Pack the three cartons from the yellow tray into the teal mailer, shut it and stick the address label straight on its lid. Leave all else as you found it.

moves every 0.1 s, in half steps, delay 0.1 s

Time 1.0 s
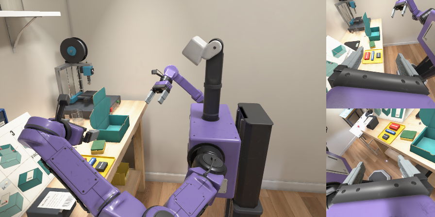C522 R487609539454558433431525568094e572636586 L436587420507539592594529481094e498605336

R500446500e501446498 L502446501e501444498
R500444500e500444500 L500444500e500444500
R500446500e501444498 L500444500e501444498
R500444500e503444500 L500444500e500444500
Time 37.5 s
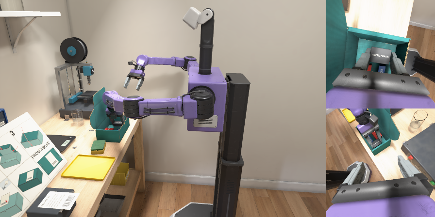C522 R447617622465574443415500553094e548584671 L430662582505591542599500488055e470597488

L500516500
hold
L500500500500500500500
hold
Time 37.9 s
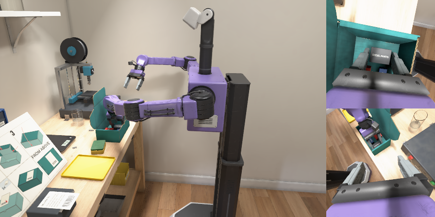C522 R447616622465574443415500553094e548584671 L430667582505591542599500488063e470600488

hold
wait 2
L501482498
L501460498
L498416499
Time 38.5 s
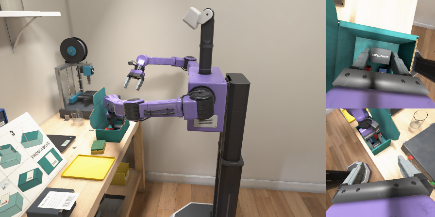C522 R447617622465574443415500553094e548584671 L430666582505591542599500488063e470600488

L499382494
L497376473
R497500498500498500460 L496392445501500498500
R480500490504492498460 L490414406
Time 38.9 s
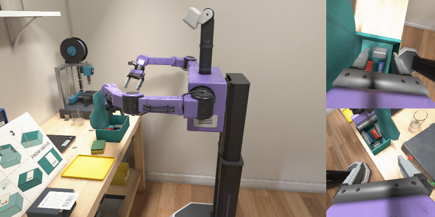C522 R447617622465574443415500553094e548584671 L430647580504591542599501488063e469591485

R459502482510484497460 L484424377504500498500
R437502471514476495475 L481430357
R422504465516472495500 L479432349504500498467
R416504463516470495500 L482434348504500498500
